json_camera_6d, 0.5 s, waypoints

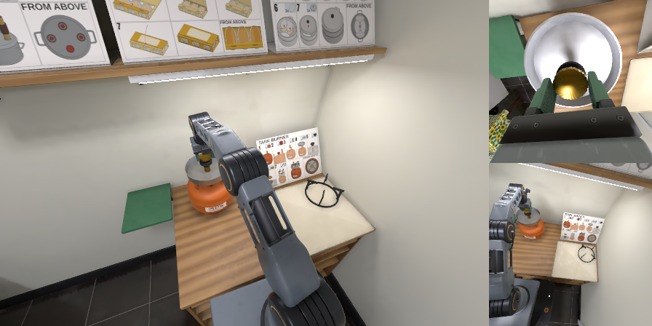R -181 -36 825, -8 61 79, 93 -24 29, 55. Base. Camera 842, 0 -75 -66
{"arm": {"position": [-0.181, -0.036, 0.825], "rotation": [-0.366, -0.756, 0.543, 0.927, -0.244, 0.285], "gripper": 0.055}, "base": [0.000, 0.000, 0.000]}

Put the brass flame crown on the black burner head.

{"arm": {"position": [-0.181, -0.022, 0.837], "rotation": [-0.366, -0.757, 0.541, 0.927, -0.244, 0.286], "gripper": 0.070}, "base": [0.000, 0.000, 0.000]}
